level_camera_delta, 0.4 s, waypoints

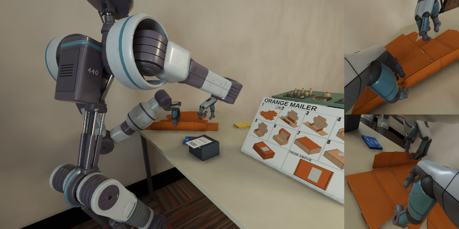R 216 439 1249, -13 99 -4, -94 -14 -31, 34, tips 24 21 139, 23 96 141, 8 54 93. L -6 411 1153, 5 99 13, -29 14 -95, 29, tips 22 -33 152, 30 -81 154, 6 -84 154. Base. Camera 481, -3 29 96, 100 9 0

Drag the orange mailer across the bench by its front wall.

R500500500500500500501t500500500i500500500m500500500 L501518503501496500505t500502500i500496500m500498501 B500500500
